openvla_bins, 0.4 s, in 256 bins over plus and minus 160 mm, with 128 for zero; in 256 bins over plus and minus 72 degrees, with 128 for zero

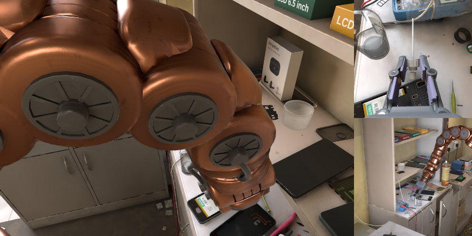R 117 141 689, 5 8 100, 94 -33 -2, 25. Camera 1266, -8 -79 -61

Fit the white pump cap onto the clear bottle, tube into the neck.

115 91 96 109 143 124 58
